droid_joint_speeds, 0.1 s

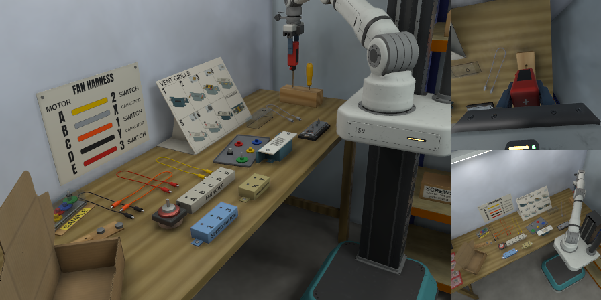R joints 133 61 44 0 75 -39, -439 -543 248, 0 0 -100, -100 6 0, 43. Torso joints 603. Base. Camera 1308 272 650, -74 -52 -42, -55 83 -6

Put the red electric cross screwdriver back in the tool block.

[0.00, -0.01, 0.04, 0.00, -0.03, 0.00, 0.71, 0.000, 0.000, 0.000, 0.00]
